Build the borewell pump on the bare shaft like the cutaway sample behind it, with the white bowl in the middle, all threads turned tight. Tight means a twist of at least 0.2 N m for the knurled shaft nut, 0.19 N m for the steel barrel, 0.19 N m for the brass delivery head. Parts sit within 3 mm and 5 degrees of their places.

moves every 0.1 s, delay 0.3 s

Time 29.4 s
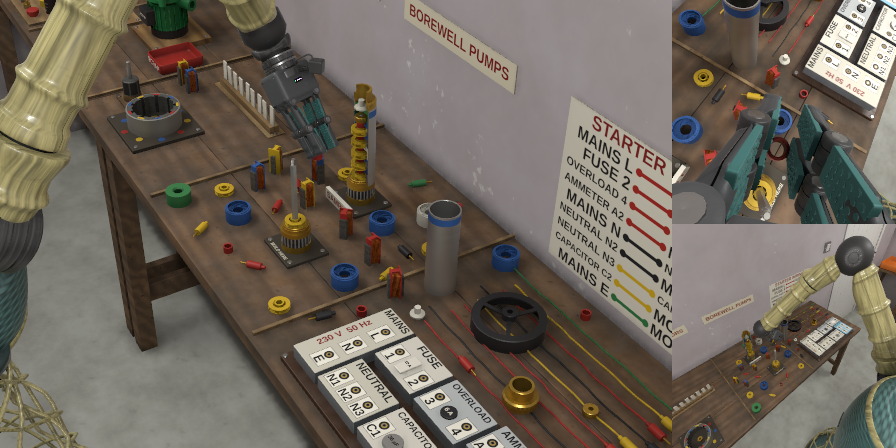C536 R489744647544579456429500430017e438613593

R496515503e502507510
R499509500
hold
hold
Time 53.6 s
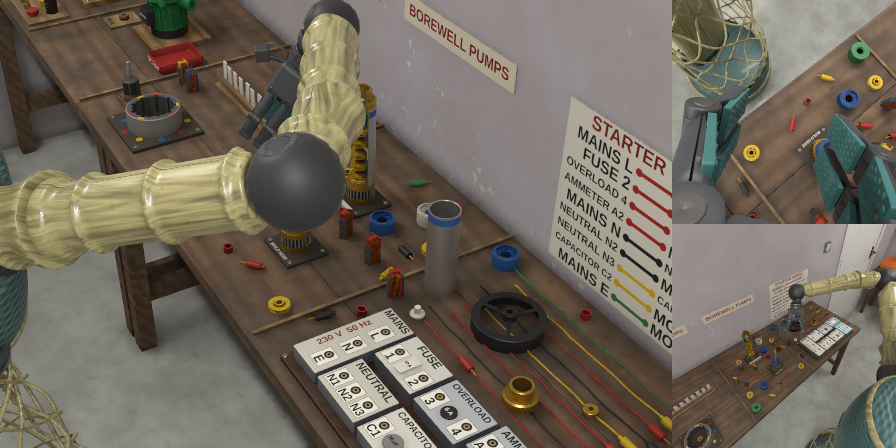C536 R468725627449585514539508592066e486668500

R501496496504495503500
R500497496503496502500
R499498498502497502500
R499499499501498501500
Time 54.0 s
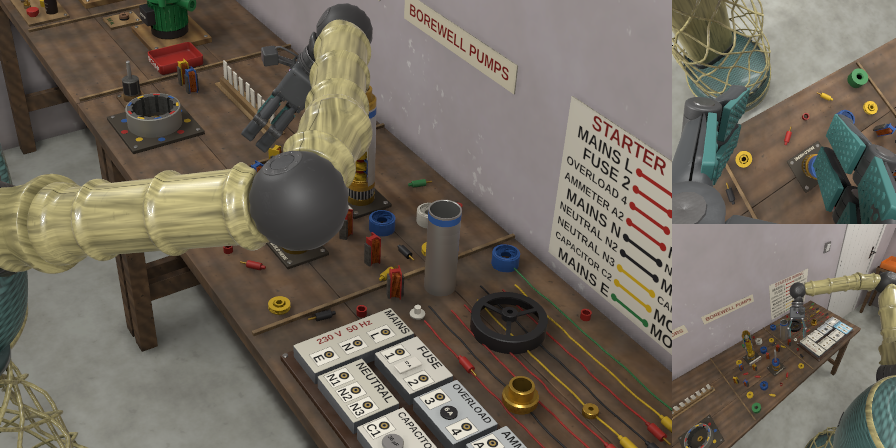C536 R469723624443581514527502596066e487673497

hold
hold
hold
hold
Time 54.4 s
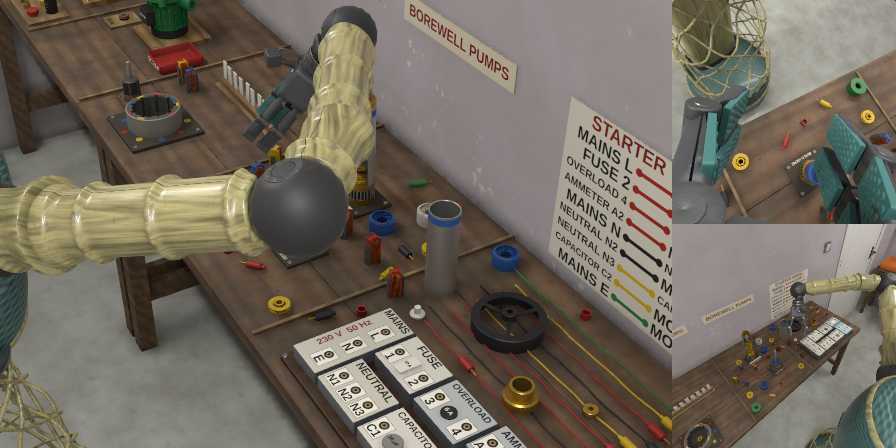C536 R469723623440579514523500597066e487674496

hold
R500500500
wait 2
R499499500
hold
R500503499500500500486
R501510498
R502519496
R504530493
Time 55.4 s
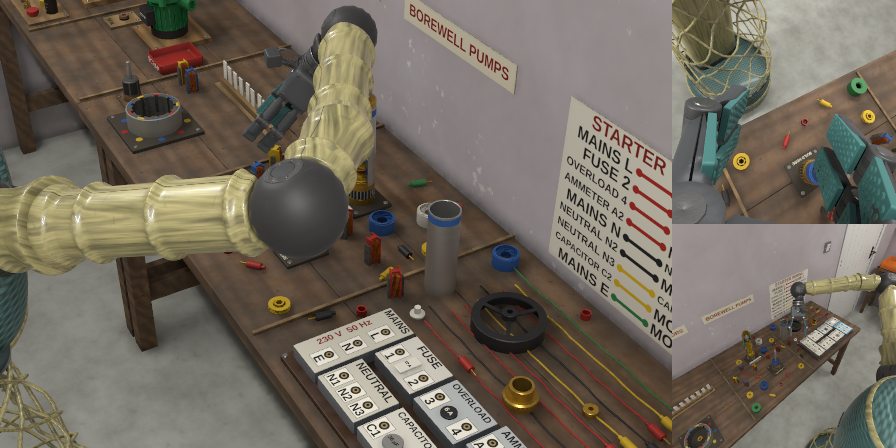C536 R469723623440579514523500597066e487675496

R505539491
R506545490
R506546489
R505547489500500500500
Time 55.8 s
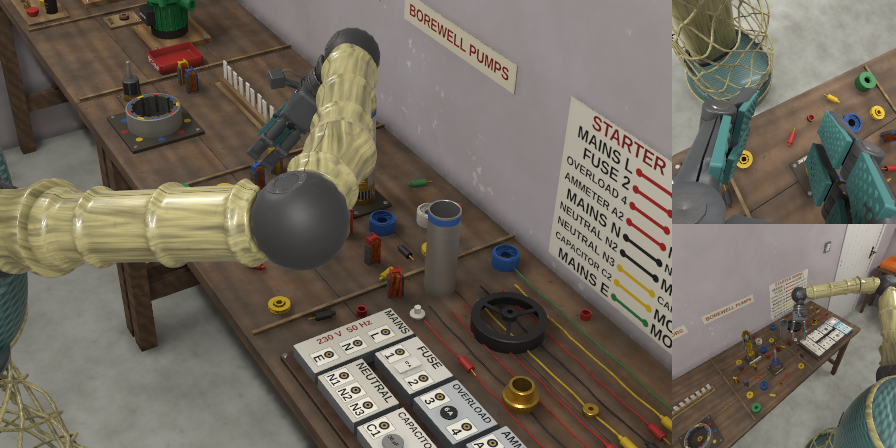C536 R470733621440579514523500597052e487678494

R506547489
R506547489e502518494
R506546490e502518495
R505546491e503516499
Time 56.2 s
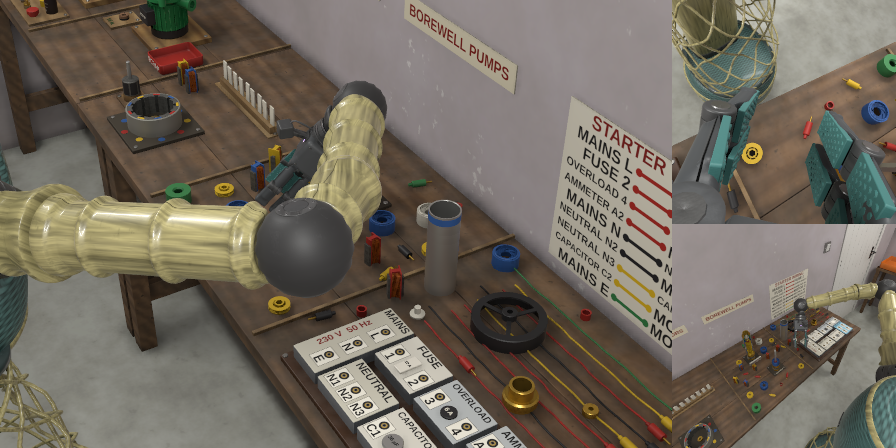C536 R473754616440579514523500597052e488685492

R503545493
R499543495
R497539497
R496534499
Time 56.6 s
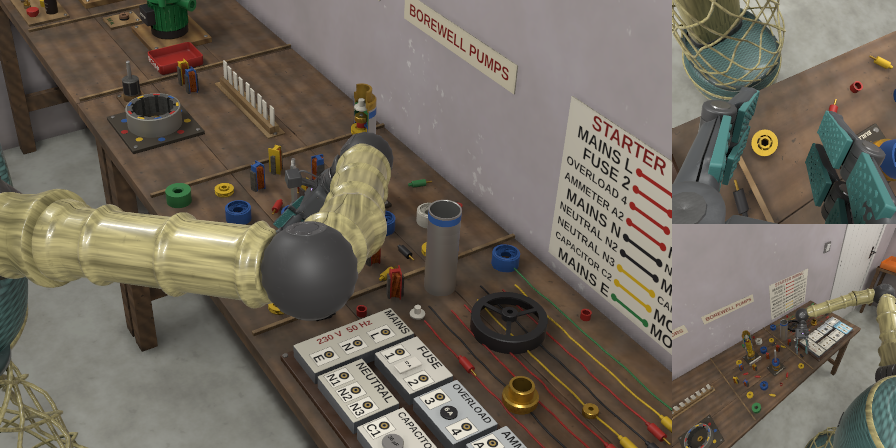C536 R476775611440578514523500597052e490693490

R495529500
R496520501
R497511501
R499504500
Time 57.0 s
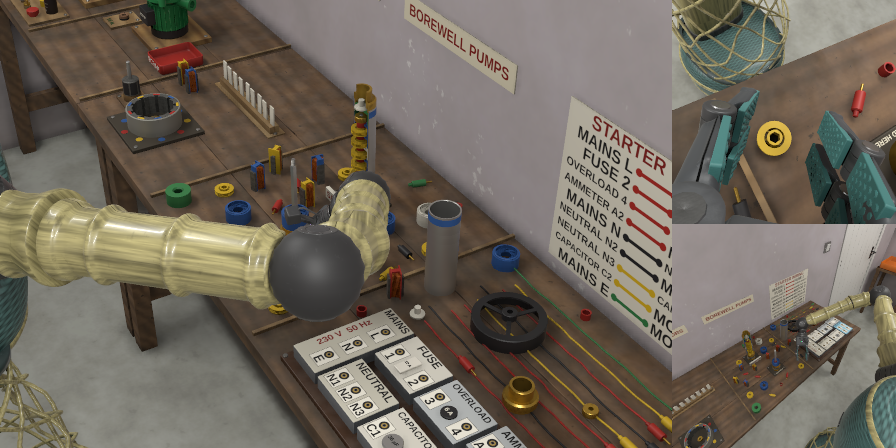C536 R475791610440579514523500597052e492697494

R499501500
hold
hold
R496505501500499500500
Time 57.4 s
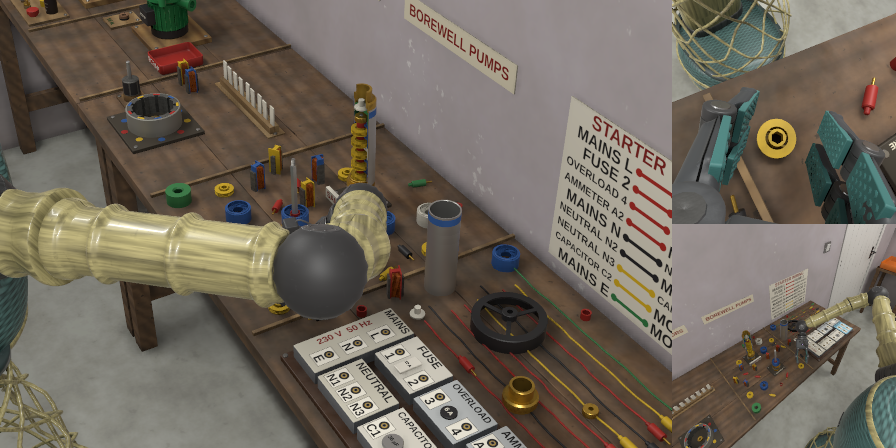C536 R474796610440579514523500597052e493698496

R492511502500498500500
R491513503500498500500
R493512502
R494511501
R496509501e502506503
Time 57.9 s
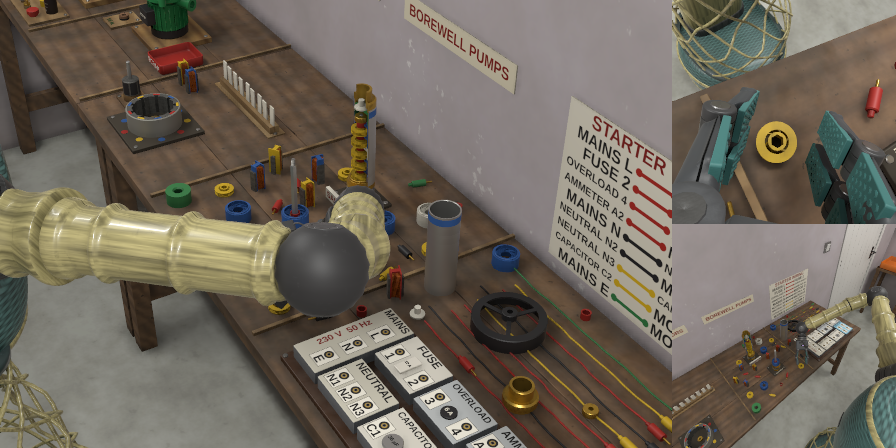C536 R473798611440579514522500598052e494698498

R498505501
hold
hold
hold
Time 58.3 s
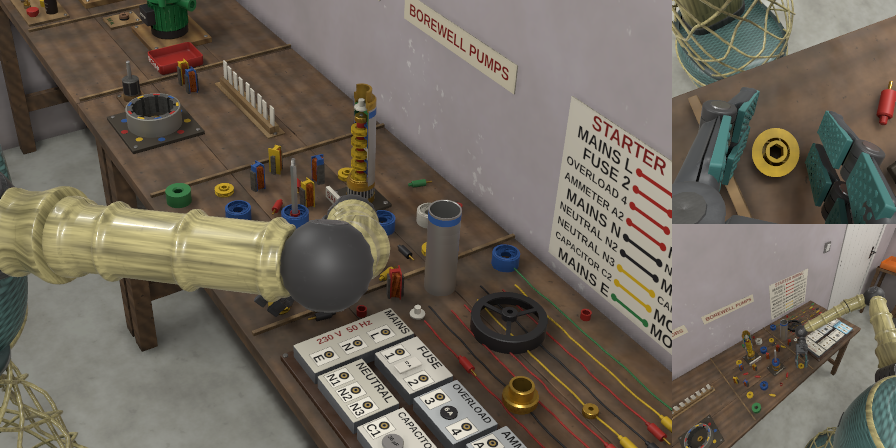C536 R470803611440579513521500598052e495699500

hold
R500499500500500500460
R500499500500500500460
R499500500500500500460
R499500500500500500461
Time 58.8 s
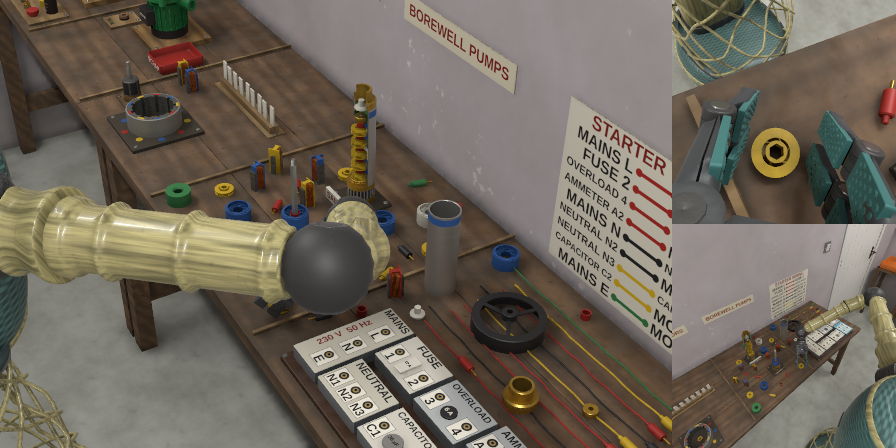C536 R470804612440579513521500598052e495700500

R499498500
R500489500
R500478501
R499467501
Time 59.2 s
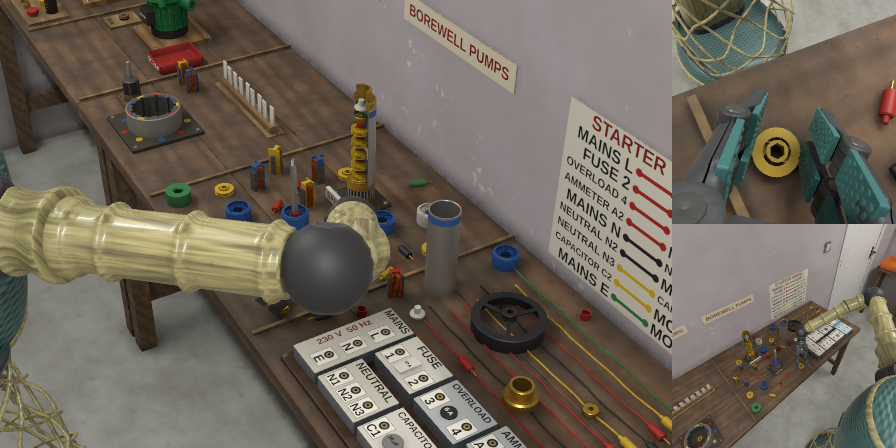C536 R470804611440579513521500598038e495700500

R499461502500502500500
R501459505500505500500
R501459510500508500500
R502460520500511500500e496491496
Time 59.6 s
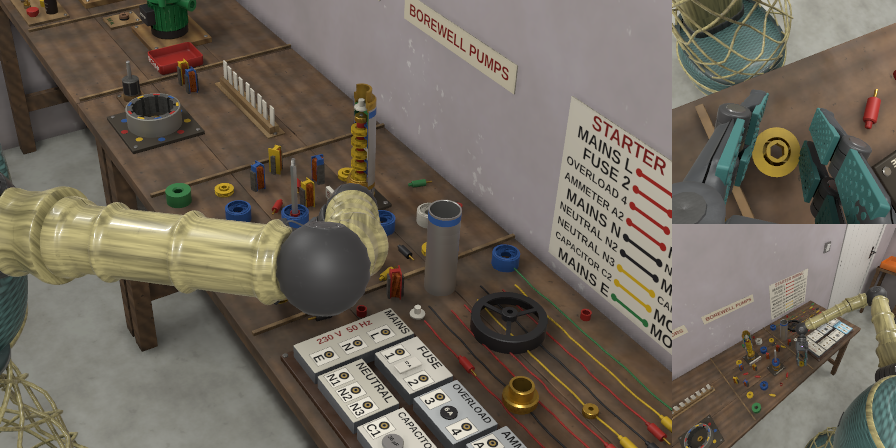C536 R470795611440579513521500598038e493697497

R503462529500512501500e500490506
R504464534500513501500
R505466537500514500500
R505466538500514500500
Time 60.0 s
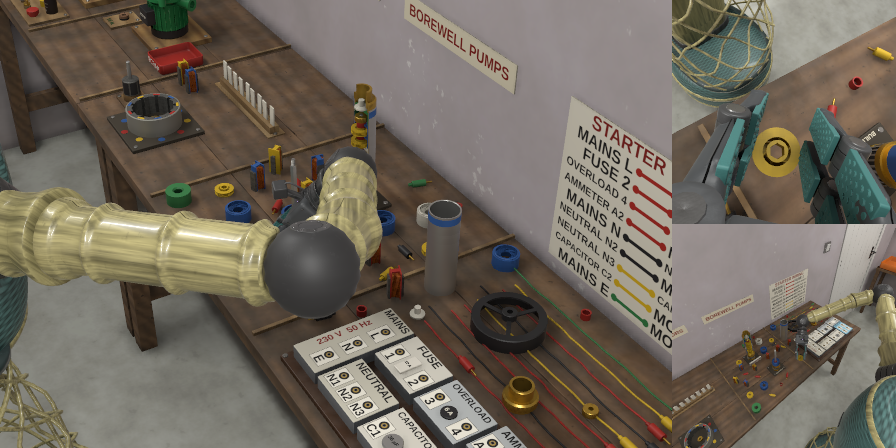C536 R471777616442579520533500595038e490693492

R505467538500513500500
R505467538501513500500
R505467537501513500500
R504469533501512500500
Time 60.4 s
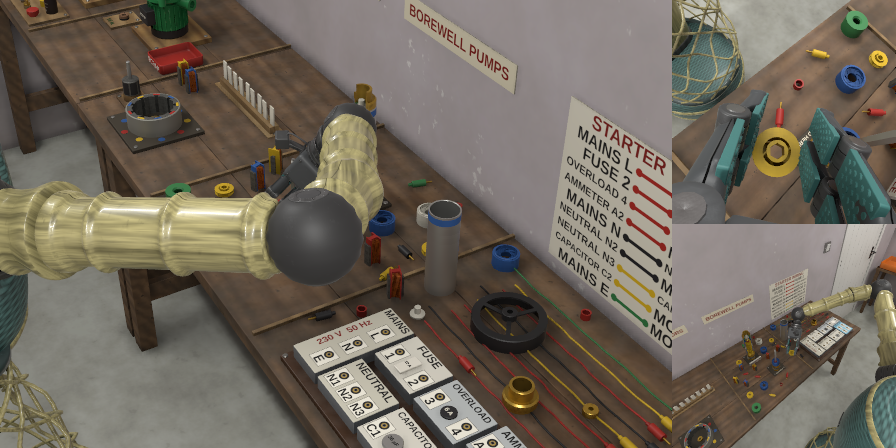C536 R473762632447579531551501586038e491685499

R504474530500509499500
R503485526500507500500
R502496522500505500500
R502506512
